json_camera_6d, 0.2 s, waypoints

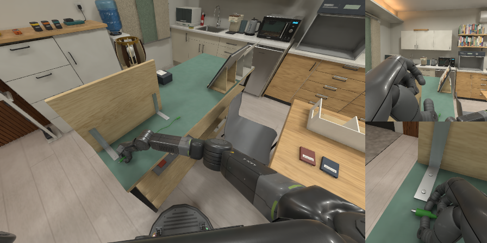R -313 202 639, -33 87 37, -76 -47 44, 3, tips 17 33 107, 18 57 109, 7 46 62, -10 44 55, -22 43 50. L -416 16 193, 81 10 57, -6 99 -8, 15, tips 17 -26 106, 17 -68 108, 6 -43 74, -10 -40 66, -22 -39 59. Base. Head -6 47. Camera 605, 0 -68 -73
{"right": {"position": [-0.313, 0.202, 0.639], "rotation": [-0.557, 0.141, -0.818, -0.764, -0.474, 0.439], "gripper": 0.003, "thumb": [0.017, 0.033, 0.107], "index": [0.018, 0.057, 0.109], "middle": [0.007, 0.046, 0.062], "ring": [-0.010, 0.044, 0.055], "little": [-0.022, 0.043, 0.050]}, "left": {"position": [-0.416, 0.016, 0.193], "rotation": [0.577, -0.030, -0.816, -0.063, 0.995, -0.081], "gripper": 0.015, "thumb": [0.017, -0.026, 0.106], "index": [0.017, -0.068, 0.108], "middle": [0.006, -0.043, 0.074], "ring": [-0.010, -0.040, 0.066], "little": [-0.022, -0.039, 0.059]}, "base": [0.000, 0.000, 0.000], "head": [-0.098, 0.820]}

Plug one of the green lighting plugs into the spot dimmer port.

{"right": {"position": [-0.313, 0.201, 0.639], "rotation": [-0.557, 0.141, -0.818, -0.764, -0.474, 0.438], "gripper": 0.005, "thumb": [0.017, 0.032, 0.107], "index": [0.018, 0.059, 0.108], "middle": [0.007, 0.046, 0.062], "ring": [-0.010, 0.044, 0.055], "little": [-0.022, 0.043, 0.050]}, "left": {"position": [-0.416, 0.016, 0.193], "rotation": [0.578, -0.029, -0.816, -0.063, 0.995, -0.080], "gripper": 0.015, "thumb": [0.017, -0.025, 0.107], "index": [0.017, -0.068, 0.108], "middle": [0.007, -0.043, 0.074], "ring": [-0.010, -0.040, 0.066], "little": [-0.021, -0.040, 0.059]}, "base": [0.000, 0.000, 0.000], "head": [-0.098, 0.820]}
